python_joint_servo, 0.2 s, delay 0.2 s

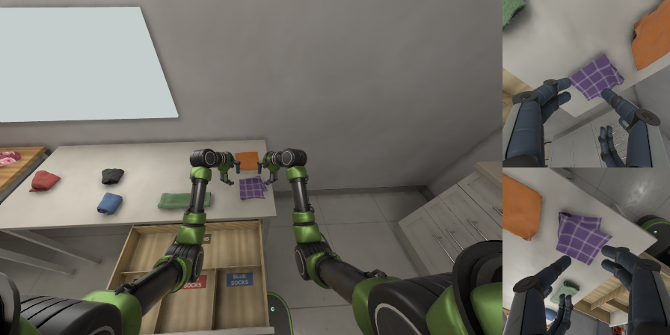R joints -4 19 100 31 -75 158, 636 -91 932, 9 25 -96, -82 -54 -21, 44, tips 0 -31 146, 12 30 147, -12 30 147. L joints -8 22 97 30 -75 157, 641 54 933, 7 -25 -96, 78 -59 21, 45, tips 0 32 145, 12 -30 147, -12 -30 147. Torso joints 597. Base. Head -3 49. Camera 113 -4 1600, 66 -3 -75, -5 -100 0
right.servo_j([-0.075, 0.339, 1.747, 0.535, -1.314, 2.752])
right.gripper.move(0.044)
right.move_thumb(0.000, -0.031, 0.146)
right.move_index(0.012, 0.030, 0.147)
right.move_middle(-0.012, 0.030, 0.147)
left.servo_j([-0.140, 0.379, 1.693, 0.531, -1.303, 2.748])
left.gripper.move(0.045)
left.move_thumb(0.000, 0.032, 0.145)
left.move_index(0.012, -0.030, 0.147)
left.move_middle(-0.012, -0.030, 0.147)
torso.move(0.597)
base.move(0.000, 0.000, 0.000)
head.move(-0.049, 0.849)

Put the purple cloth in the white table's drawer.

right.servo_j([-0.107, 0.438, 1.577, 0.439, -1.290, 2.799])
right.gripper.move(0.033)
right.move_thumb(0.000, -0.023, 0.143)
right.move_index(0.012, 0.024, 0.145)
right.move_middle(-0.012, 0.024, 0.145)
left.servo_j([-0.173, 0.464, 1.534, 0.464, -1.282, 2.793])
left.gripper.move(0.027)
left.move_thumb(0.000, 0.019, 0.142)
left.move_index(0.012, -0.019, 0.144)
left.move_middle(-0.012, -0.019, 0.144)
head.move(-0.051, 0.851)
